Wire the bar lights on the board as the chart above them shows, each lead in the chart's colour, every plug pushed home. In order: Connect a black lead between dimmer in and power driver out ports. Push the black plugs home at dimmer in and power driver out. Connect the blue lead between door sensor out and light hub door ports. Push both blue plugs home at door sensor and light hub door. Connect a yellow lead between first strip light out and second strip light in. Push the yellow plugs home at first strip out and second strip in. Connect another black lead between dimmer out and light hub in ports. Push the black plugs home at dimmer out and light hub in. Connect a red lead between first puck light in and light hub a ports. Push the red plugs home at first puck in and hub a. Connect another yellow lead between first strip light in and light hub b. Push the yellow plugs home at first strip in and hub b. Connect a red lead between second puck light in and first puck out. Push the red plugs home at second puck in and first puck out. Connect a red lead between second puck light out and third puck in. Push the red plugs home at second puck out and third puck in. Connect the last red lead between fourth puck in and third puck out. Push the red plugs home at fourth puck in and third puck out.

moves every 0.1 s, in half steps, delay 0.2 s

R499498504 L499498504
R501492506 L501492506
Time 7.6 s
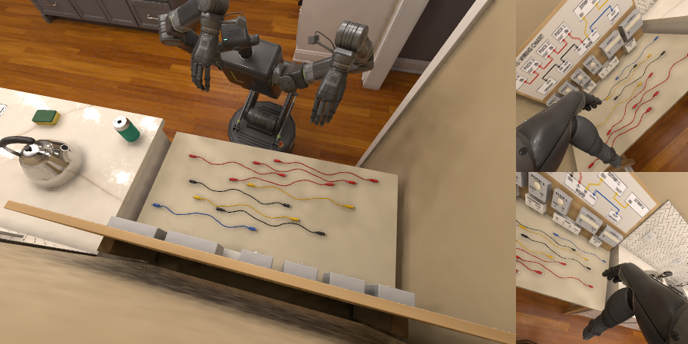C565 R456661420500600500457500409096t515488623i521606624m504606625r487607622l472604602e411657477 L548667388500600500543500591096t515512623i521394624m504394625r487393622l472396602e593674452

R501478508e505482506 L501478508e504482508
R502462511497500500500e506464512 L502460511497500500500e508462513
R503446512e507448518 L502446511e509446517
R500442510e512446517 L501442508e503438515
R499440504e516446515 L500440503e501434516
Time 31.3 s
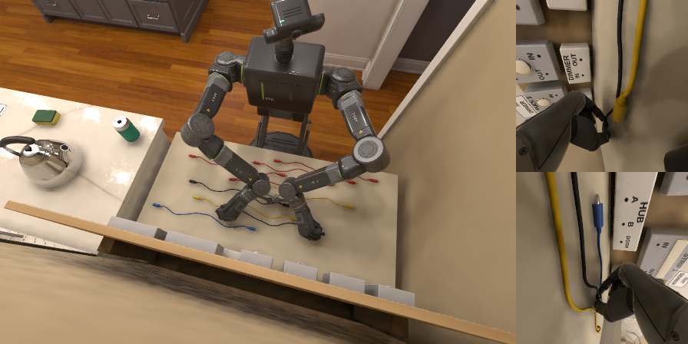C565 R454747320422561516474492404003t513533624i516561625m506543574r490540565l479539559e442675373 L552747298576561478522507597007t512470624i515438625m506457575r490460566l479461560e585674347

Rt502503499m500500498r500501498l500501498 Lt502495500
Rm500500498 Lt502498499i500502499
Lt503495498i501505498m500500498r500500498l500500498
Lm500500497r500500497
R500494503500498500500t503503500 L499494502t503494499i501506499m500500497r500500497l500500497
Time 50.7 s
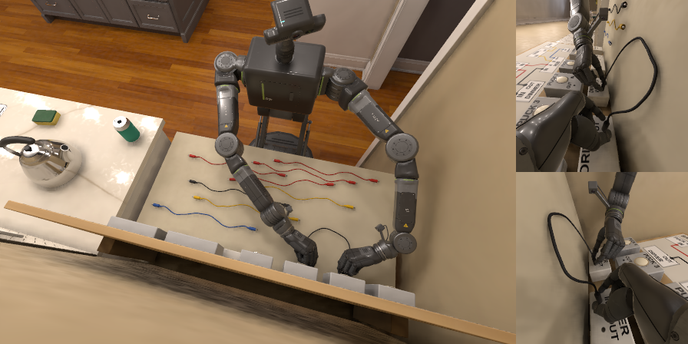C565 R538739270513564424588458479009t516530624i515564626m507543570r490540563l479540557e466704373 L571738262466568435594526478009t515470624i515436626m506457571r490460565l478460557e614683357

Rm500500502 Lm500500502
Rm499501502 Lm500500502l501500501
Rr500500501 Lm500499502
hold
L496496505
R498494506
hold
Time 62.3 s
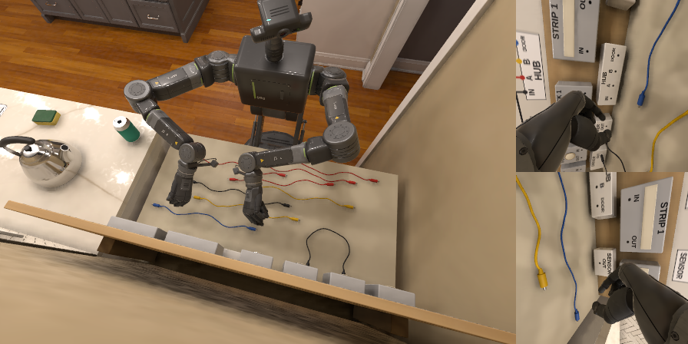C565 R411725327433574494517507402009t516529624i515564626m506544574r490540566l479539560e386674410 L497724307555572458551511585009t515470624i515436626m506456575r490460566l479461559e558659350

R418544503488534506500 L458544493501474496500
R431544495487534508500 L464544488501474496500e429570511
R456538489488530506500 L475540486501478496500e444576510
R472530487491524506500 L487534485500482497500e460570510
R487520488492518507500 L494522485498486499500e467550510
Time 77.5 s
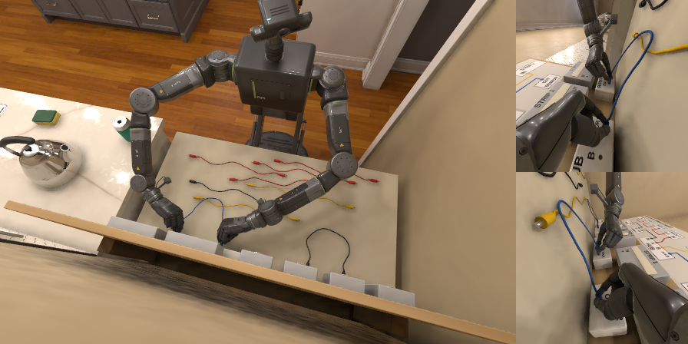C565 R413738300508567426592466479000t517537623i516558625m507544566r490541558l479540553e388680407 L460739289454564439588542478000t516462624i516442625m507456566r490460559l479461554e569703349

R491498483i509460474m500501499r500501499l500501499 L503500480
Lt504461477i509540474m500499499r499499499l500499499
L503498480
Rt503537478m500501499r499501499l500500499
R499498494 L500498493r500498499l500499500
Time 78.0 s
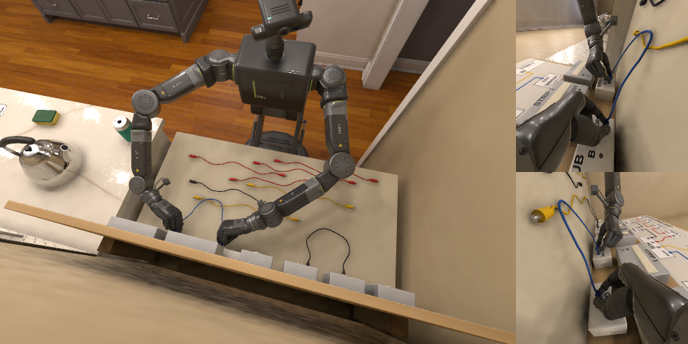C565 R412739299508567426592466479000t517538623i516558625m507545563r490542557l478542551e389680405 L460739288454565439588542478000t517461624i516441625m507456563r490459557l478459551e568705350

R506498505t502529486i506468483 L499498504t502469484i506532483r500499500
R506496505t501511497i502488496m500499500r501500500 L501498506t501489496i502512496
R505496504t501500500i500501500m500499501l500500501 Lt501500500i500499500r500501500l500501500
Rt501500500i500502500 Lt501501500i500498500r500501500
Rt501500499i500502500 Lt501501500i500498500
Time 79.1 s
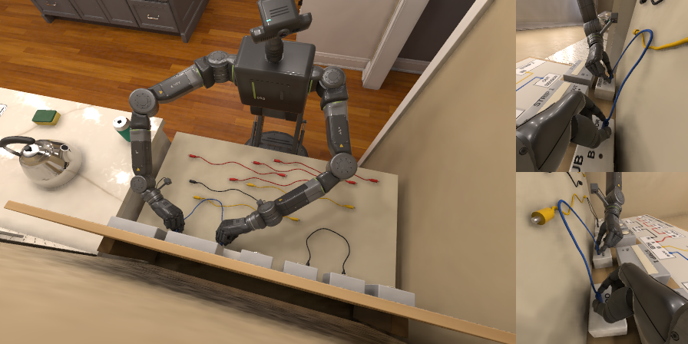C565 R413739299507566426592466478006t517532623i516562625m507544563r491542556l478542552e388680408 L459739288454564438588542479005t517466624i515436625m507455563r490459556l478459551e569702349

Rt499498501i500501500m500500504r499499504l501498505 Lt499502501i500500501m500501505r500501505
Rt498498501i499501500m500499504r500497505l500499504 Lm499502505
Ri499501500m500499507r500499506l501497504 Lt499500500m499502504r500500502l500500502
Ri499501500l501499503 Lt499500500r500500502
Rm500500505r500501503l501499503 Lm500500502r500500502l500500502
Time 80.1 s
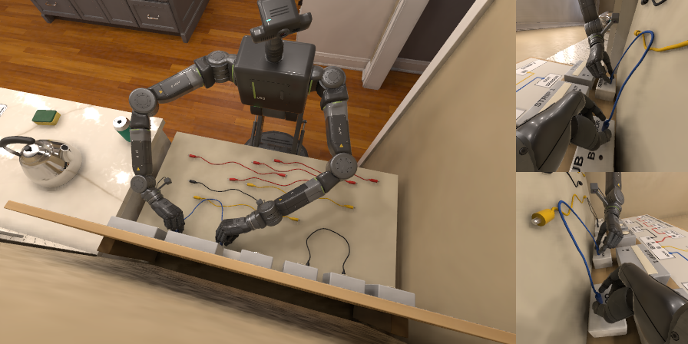C565 R413738299507566426591466478009t515530624i515564625m507543573r490540565l479539559e387679408 L459739288453564439587544480008t515470624i516436626m506458573r490460565l478460558e569703349

R516458532503524502500 L517454531506476525500e531440489
R517450541505530504500 L527450541506468522500e528412486
R519448545505534504500 L539450542506464515500e523410490
R523452545506538505500 L553452540506460509500e521420496
R526458545506540505500 L561456536505458504500e520434500
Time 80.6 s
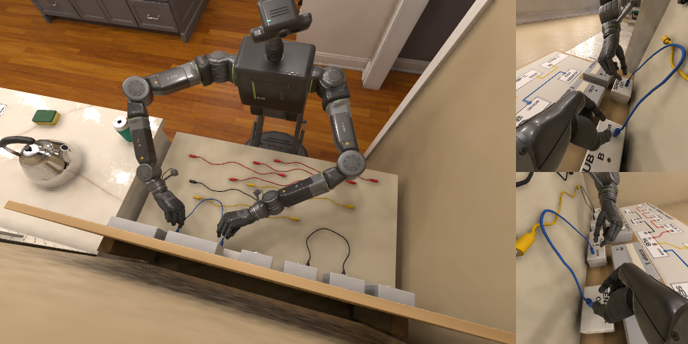C565 R415731305493568427587468462009t515530624i515564625m506543574r490540566l479539560e382673418 L462730294452558434579561496008t515470624i516436626m506457574r490460566l479461560e576695348

R526462545506540505500 L566462535504458498500e520442503
R524468544506540505500 L573466533505460494500e521448506
R523476540506538505500 L575472530506460489500
R522482537506538505500 L578476527505460486500
R522490534506538505500 L577484524507462485500e508466506
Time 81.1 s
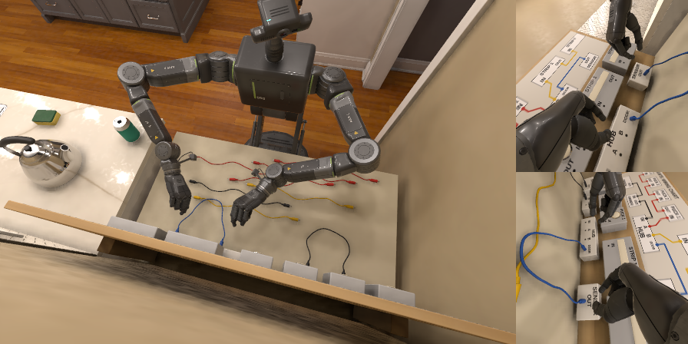C565 R419721317468571437570474434009t515530624i515564625m506543574r490540566l479539560e379668426 L478721303476560424574563525008t515470624i516437626m506457574r490460566l479461560e583678348

R523494533506538505500 L575488520508462483500e506468505
R523500530506538505500 L575494517511464483500e504472505
R521506529506538505500 L572500515511464483500
R519512525506538505500 L569506512512464481500
R517516521506536505500 L566512510513464482500
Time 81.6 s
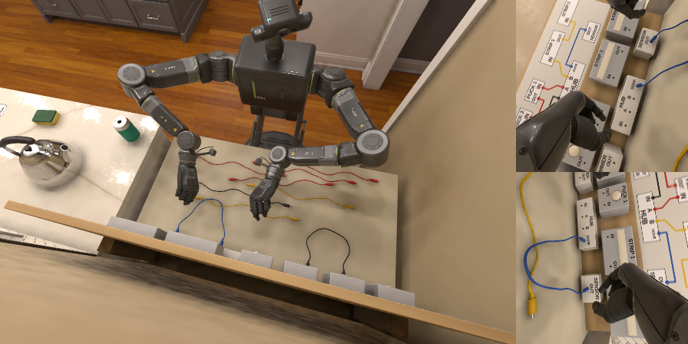C565 R424719326448573455546479413009t515530624i515564625m506543574r490540566l479539560e382665420 L499718309509566425568551553008t515470624i516437626m506457574r490460566l479461560e586670350

R515520519506536505500e543492437 L560518508515464484500e490496497
R514526518506536505500 L558526506515464484500e485494496
R513530515506536505500 L552530504515466484500e471492495
R513536512506536505500 L546536502515466484500
R510542510506534505500 L537542501517466485500
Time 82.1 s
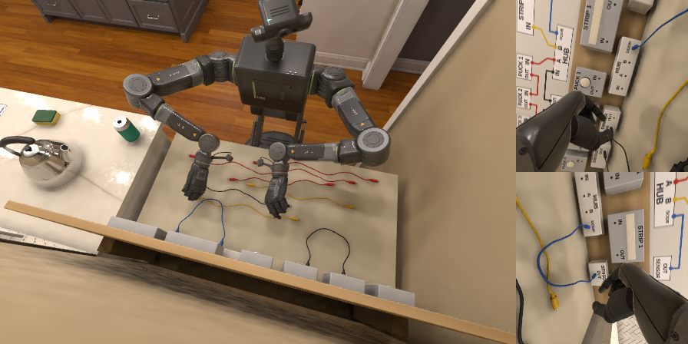C565 R427724332435572478517485403009t515530624i515564625m506543574r490540566l479539560e391664406 L517722312540570441555533577008t515470624i516437626m506457574r490460566l479461560e585668350

R508542506506534505500 L530548500518464486500
R505544506505532504500 L523550500517468488500
R505540504505528504500 L513548500514472491500
R503534502503522502500 L508538499510478493500e469522494
R502524501503516502500 L503528500508484493500
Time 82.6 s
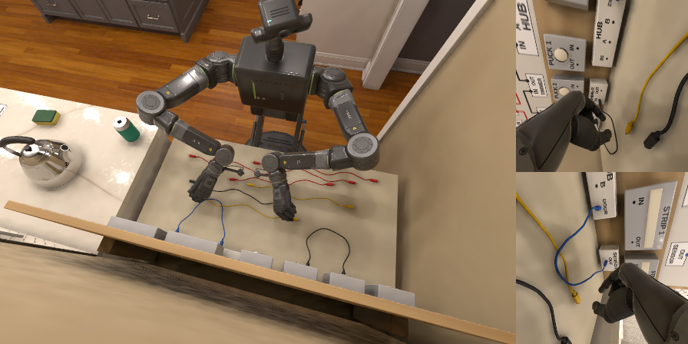C565 R429735335429571502488491401009t515530624i515564625m506543574r490540566l479539560e402671392 L527734313563570467532515593008t515470624i516437626m506457574r490460566l479461560e577673348

R502514501500508503500 L502516501505492496500
hold
hold
hold
R499498502
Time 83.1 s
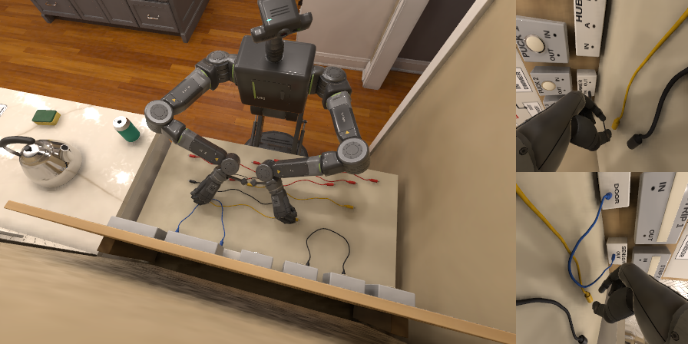C565 R430741335429569512476492403009t515530624i515564625m506543574r490540566l479539560e407675388 L528741313569569480521508597008t515470624i516437626m506457574r490460566l479461560e572677347

L500498500
R496500502 L498498499
hold
hold
L500498503
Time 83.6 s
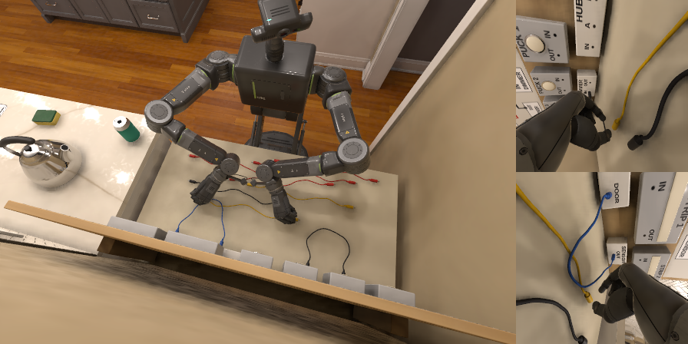C565 R429741335429569512476492403009t515530624i515564625m506543574r490540566l479539560e407675388 L528741312569569479521508597008t515470624i516437626m506457574r490460566l479461560e572677347

R502498501500502500500
L500498503500498500500
R500504503501500506500t500501500i500499500 L500506503498498493500
R501516506503496515500t500504499i501496499m500501498r500500498l500501498 L498518503496498482500
R500528507505496519500t500501500i500499500m500501500r499500500l500501500 L498528503496498479500
R499530504t500503499i500497499m500500499r500500499l500500499e518514486 L499530502
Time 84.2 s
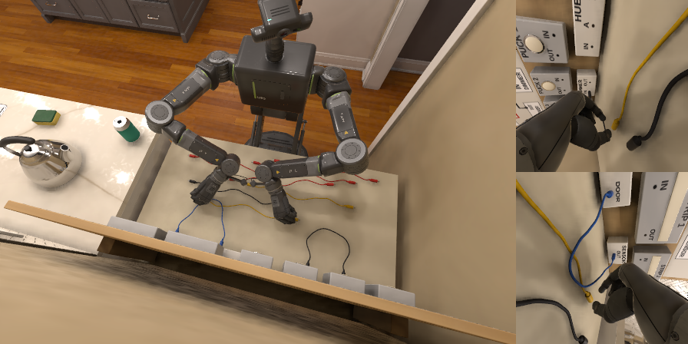C565 R429742335427567512476492403008t516530624i515564625m506543574r490540566l479539560e407675388 L528742313571567479521508598008t515470624i516437626m506457574r490460566l479461560e571677347

R499522502m500500498r500500498l500500498e512508491 L502522501
R503514502t500500501i500500501m500500501r500500501l500500501 L502514501
Rt501500500i500500501m500500501r500500501l501500501 L502506501
R500504503t502501500i500498500m500500499r500500499l501500499 L502504501
R499504502m500500497
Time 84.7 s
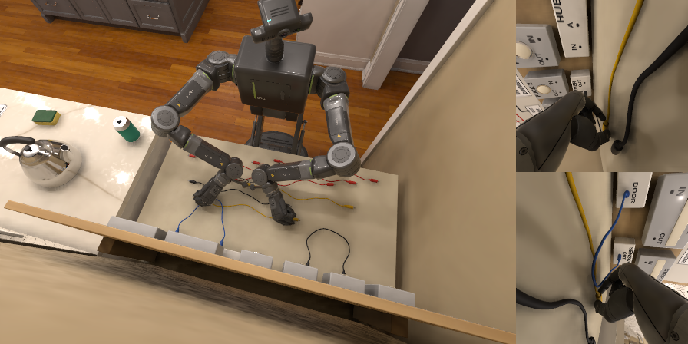C565 R429747336422561513478492403004t513534623i516562625m506543573r490540565l478539559e411678385 L528747313576561479520508598008t513470624i516437626m506457574r490460566l479461560e566681346

Rt502501500 Lt503499501i500503500
Rt503502500i501497499m500500498r500501498l500500498 Lt503496501i500506500
hold
Rm500500498r500501498 Lt503494500i501507500
Rl500501499 Lt503493500i501507500
R501502506501498498500 L504502505500502500500
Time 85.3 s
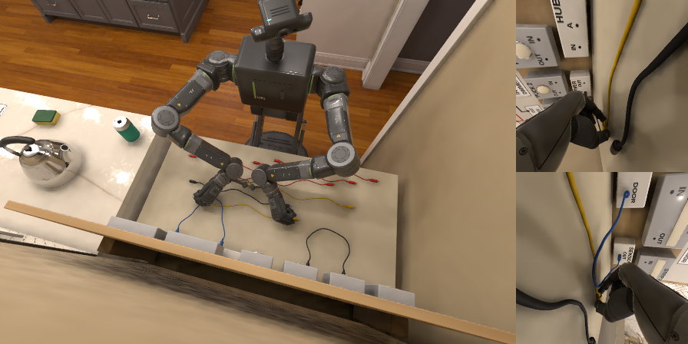C565 R429747336422561513478492403003t513534623i516561625m506544570r490541562l479540556e411679385 L527747313576561479520508598004t512468625i515440626m506457574r490460566l479461560e565682346

R502500511 L503500510t503493498i501507497m500500499r500500499l500500499
R503496520500496500500 L505496516502504501500m500500497r500500497l500500498
R505492529498494499500 L505490526500506503500t503496498l500500497
R508484539498490499500 L503482540498510503500m500500497r500500497e512484501
R510472546497488498500 L495472549498514503500t501494498m500500497r500499498l500499498e504472501
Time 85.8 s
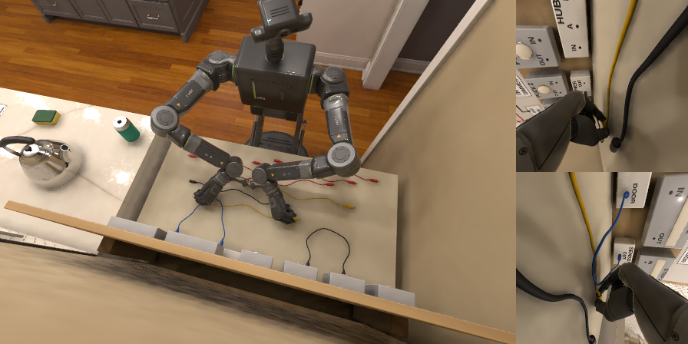C565 R429747337422562511479492402002t513536623i516561625m506544568r490541561l478540555e410678385 L528747314576561478522508597001t513465625i516441627m506457573r490460565l479461559e566682346

R508456549495480496500 L482458554496520505500e496452502
R506444545494474495500 L467444553498526506500e489442504
R499436524494470495500 L455436536498530506500e490442507
R495436506495470496500 L448434516498532506500e497450508
R491436488495470496500 L450436497497530508500e510454507
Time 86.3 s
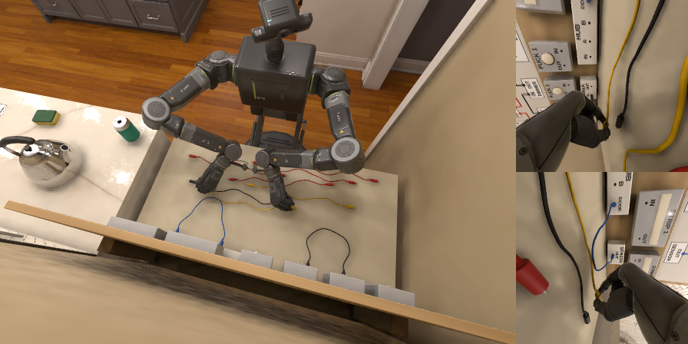C565 R431739347423564498494489401002t515535623i516560625m506544568r490541561l478540555e403672391 L524739325569563466536511593002t514466625i516443626m506456569r490459562l479460556e567673347

R491438483494470495500 L456438489497530508500e516458509
R492448487494474495500 L473448489497526508500e528464509
R496462495495480496500 L488462496496520505500e527476508
R501478498 L498480499499512502500t500493498m500500499r500499499l500500499e519488505
Le505492504
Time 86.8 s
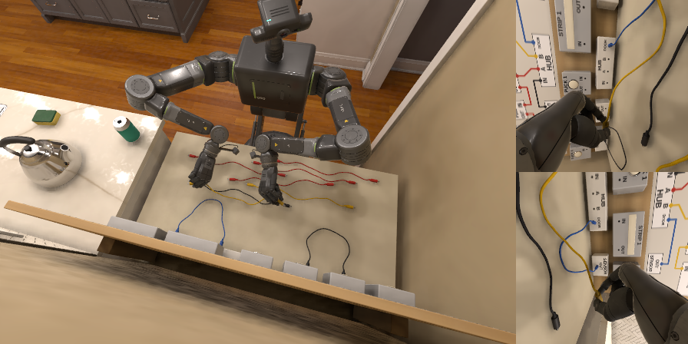C565 R429724344429566475518484403002t515535623i516560625m506544568r490541561l478540555e392662406 L512724324554566448558516580002t514466625i516443626m506456569r490459562l479460556e569661349

hold
hold
hold
Rt499498501i499502501m500500506r500499505l500499505
Rt499501501i499499501
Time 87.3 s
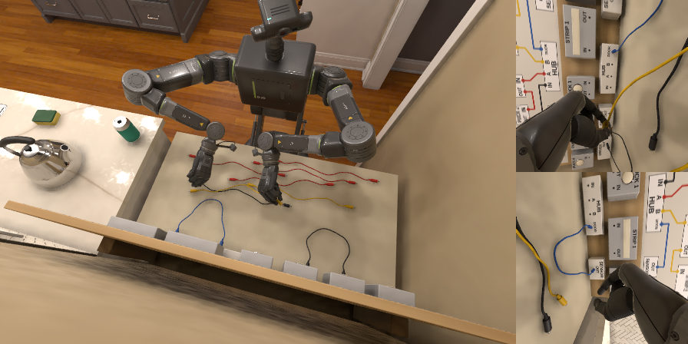C565 R429722344431566472523483404001t516535623i516558624m506544568r490541561l478540555e390660409 L512722324551566445562517577002t513466625i516443626m506456568r490458561l478460555e571659350

R503496502
Rt500504500i500496500
Rt500504500i500495500
Rt500504500
Rt500504500i501495500
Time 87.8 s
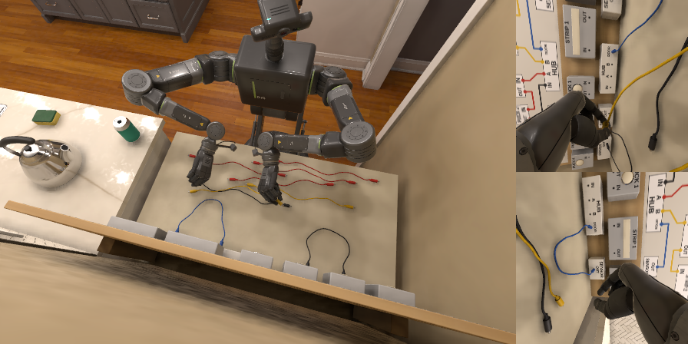C565 R429722344431566472522483404000t515536624i516557625m506544574r490540566l478539560e390660409 L512722324551566445562517577002t513466625i516443626m506456568r490458561l478460555e571659350

Rt500504500
R497506500503500500500t500493500i499506499
R491520498506502499500t500489500i498511499
R482538497508506499500
R480556497508508499500i499506500
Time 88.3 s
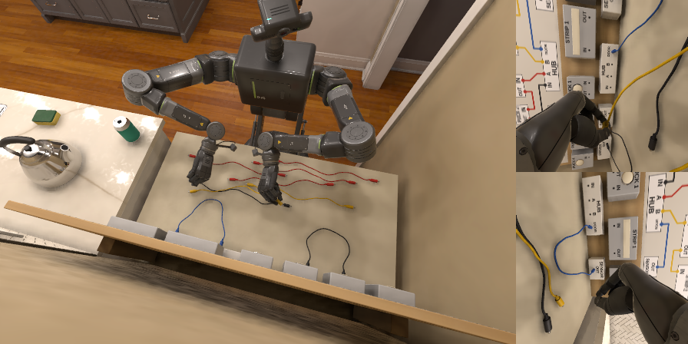C565 R429722344431566472523483404000t515540625i516553626m506544574r490540566l478539560e390661409 L512722324551566445562517577002t513466625i516443626m506456568r490458561l478460555e571659350

R482564497508506499500
R488560499508506499500
R493546500
R497532500504502501500e496530495
R500518500503502500500e497528498
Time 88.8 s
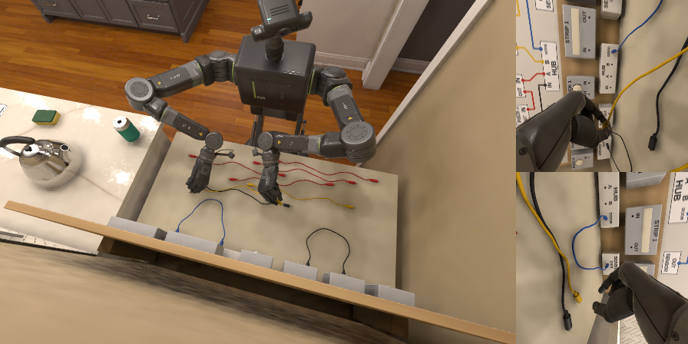C565 R425736343430569481517490402009t515530624i515563625m506544574r490540566l478539560e390668406 L511722324551566445562517577002t513466625i516443626m506456568r490458561l478460555e571659350

R500508503
L502496501
hold
hold
hold
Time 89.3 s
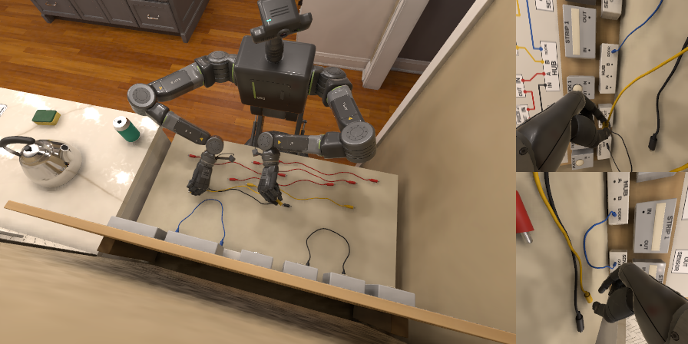C565 R424741343430570484515492401009t515530624i515563625m506544574r490540566l478539560e390673405 L512722324551566445562517577002t513466625i516443626m506456568r490458561l478460555e571660350

R503512500498500513500
R504524501496502522500
R504530501495502519500
R502526501498500509500
R500518503
R500510503
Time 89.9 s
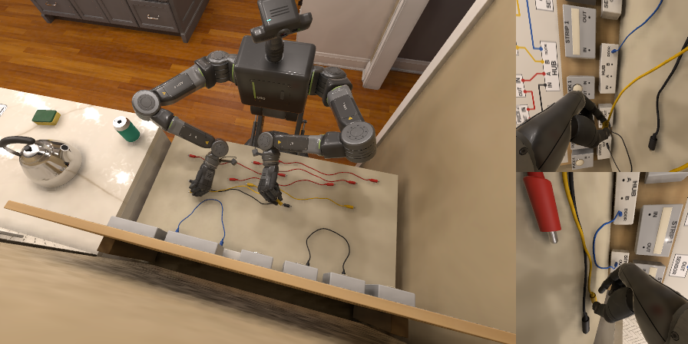C565 R424745343423562483515492402009t515530624i515563625m506544574r490540566l478539560e394676400 L512722324551566445562517577002t513466625i516443626m506456568r490458561l478460555e571660350

hold
Rt503499500
Rt504499500
Rt503505500i500496500
Rt503504500
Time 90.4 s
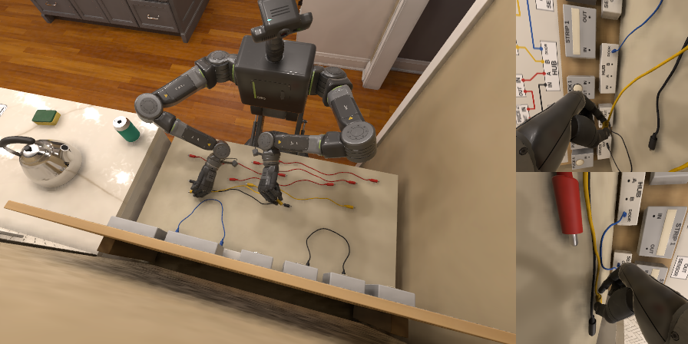C565 R424747343423561483516492402008t512530624i515563625m506544574r490540566l478539560e394678399 L512722324551566445562517577002t513466625i516443626m506456568r490458561l478460555e571660350

Ri500496500
Rt503505500i501494500
hold
Rt503504500i501493499
R500502503t503501500i501495499
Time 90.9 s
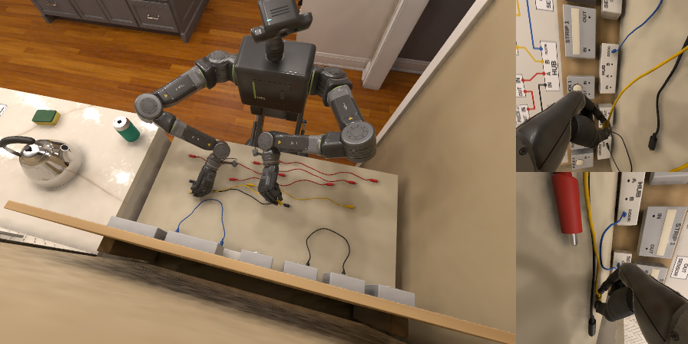C565 R424747343423561482516492402003t512534624i515560626m506544574r490540566l478539560e394678399 L512722324551566445562517577002t513466625i516443626m506456568r490458561l478460555e571660350

R499498504t503504499i501493498m500500498r500500498l501500498
R499488504498498499500m500500497r500500497
R499476504497494498500t502505499i501493498m500500497l501500497e489482514
R499460502494490495500m500500497r500500497e477484530
R500446500492486494500e465490546
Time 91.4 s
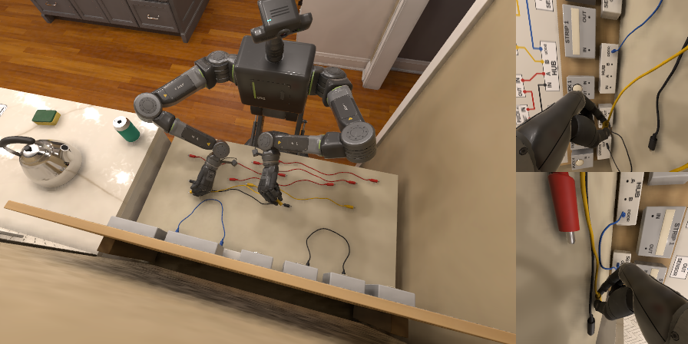C565 R424746343423561481517491402002t514534625i516558626m506544572r490540564l479539558e394677400 L512722324551566445562517577002t513466625i516443626m506456568r490458561l478460555e571660350

R497436498488482493500m500500498r500501498l500501498
R493432492482476491500
R491432488478472489500
R491440488480470487500
R493450492483472489500
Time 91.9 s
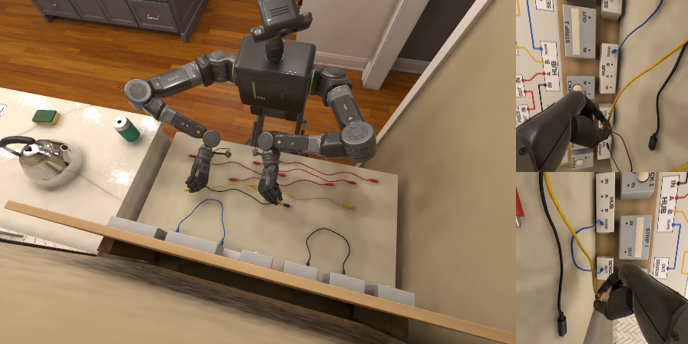C565 R423732341431563463531480407002t514534625i516557626m506544569r490541561l479540555e385673412 L512722324551566445562517577002t513466625i516443626m506456568r490458561l478460555e571660350

R497460498486476492500
R500472500489484494500
R502484501
Rt499506498m500500499
hold
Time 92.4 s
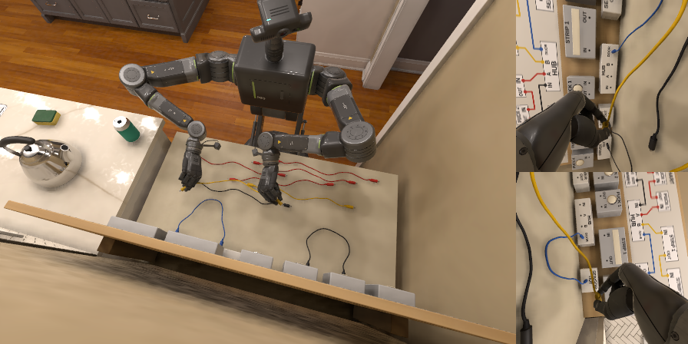C565 R422722339445562443546466418002t514534625i516557626m506544569r490541561l479540555e377673430 L511722324551566445562517577002t513466625i516443626m506456568r490458561l478460555e571660350

hold
hold
R500482500498494499500e495488516 L485480503499508502500
R496466495498486499500 L462464504499518504500
R492448491497478498500 L435448503498528506500
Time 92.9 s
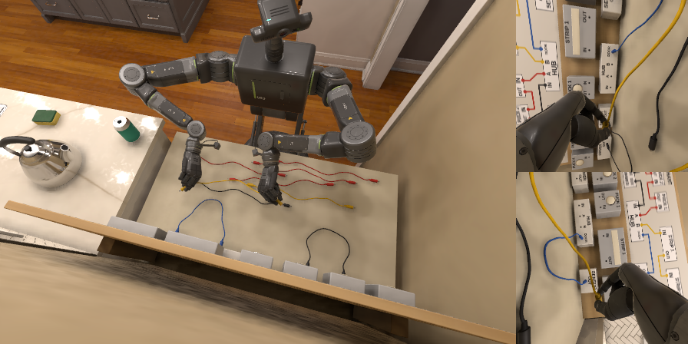C565 R422722339445562443546466418002t512534624i516557626m506544568r490541561l479540555e377673431 L511722324551566445562517577002t513466625i516443626m506456568r490458561l478460555e571660350

R488446486495474496500 L416444501498534506500e487472508
R486448482492472494500 L402448496498538506500e477474507
R485458476492472494500 L396458494498538506500e472484504
R485466473494472495500 L393466489498538506500e470496500
R485474471494474495500 L394474484496538505500e464506498
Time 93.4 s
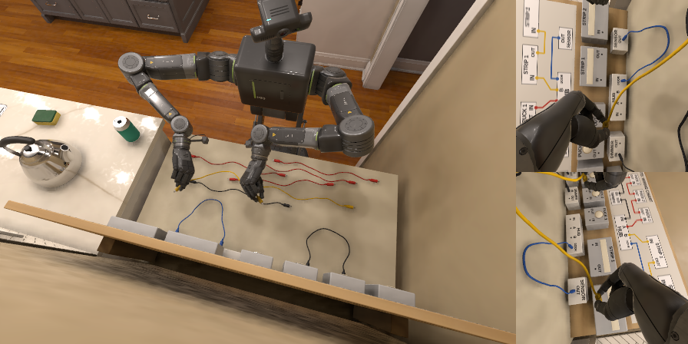C565 R420710335460561431560461431002t512534624i516557626m506544568r490541561l479540555e375671442 L491710323532567433579520558002t513466625i516443626m506456568r490458561l478460555e568654351

R484480468494474495500 L393482479496538505500e464514495
R482486464494472495500 L393488476497538508500e459518494
R482496461495472496500t502506499 L395498473497540508500e464528495
R481504458497472498500 L397504470496540509500
R482510454500472500500 L405512463496540512500e472544491
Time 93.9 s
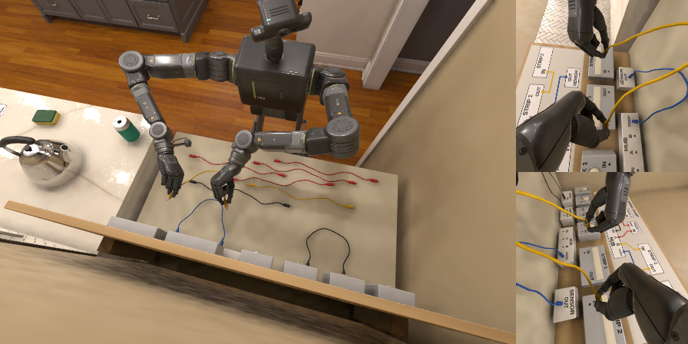C565 R416706326480558421573455449002t512534624i516557626m506544568r490541561l479540555e374672445 L462705318506566425592525529002t513466625i516443626m506456568r490458561l478460555e559655351

R483512449500470500500 L414514457493540515500e474552491
R485520451499472502500 L431524455495540516500e483562489
R485528451500474503500e514522438 L445532453495540516500
R487522455499478504500e516520439 L463528457495534516500
R492520464501482506500e516516449 L479526464498526513500
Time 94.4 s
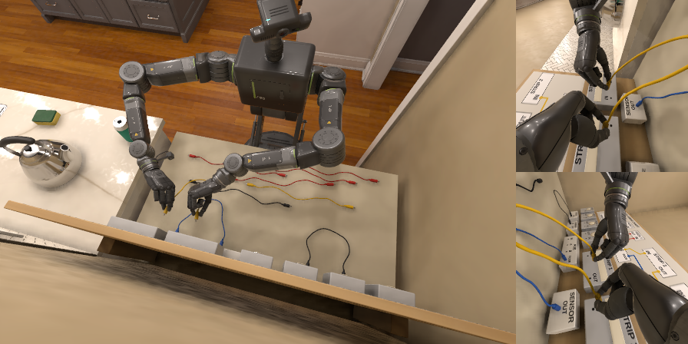C565 R412710313500558418583455468002t513534625i516557626m506544568r490541561l479540555e376675435 L439709308474562426594535496002t513466624i516443626m506456568r490458561l478460555e551666349

R495516476499488504500e513512460 L492520474500518510500
R498508486500492503500e511506473 L498510483500512507500
R499502494 L500506493499508504500
hold
L502498501499500502500
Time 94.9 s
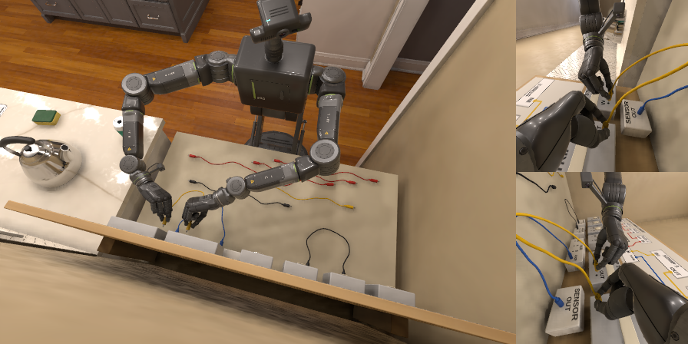C565 R410715306508558419588458479002t513534625i516557626m506544568r490541561l479540555e379678424 L433714300456558431588542479002t513466624i516443626m506456568r490458561l478460555e550679347

hold
hold
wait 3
L505498504
hold
hold
